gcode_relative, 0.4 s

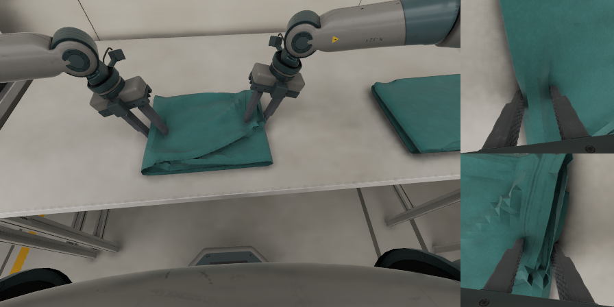R 548 -100 21, 0 28 -96, 2 -96 -28, 44. L 510 193 21, 0 -30 -95, 2 -95 30, 40. Base. Head -3 57. Camera 124 -3 493, 54 -3 -84, -5 -100 0

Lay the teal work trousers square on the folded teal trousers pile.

T1 G91 G1 X0.1 Y4.9 Z-0.1 A4.8 B0.3 C0.0 S32.2
T2 G91 G1 X-0.3 Y-4.0 Z0.7 A-4.9 B-0.1 C0.0 S30.4
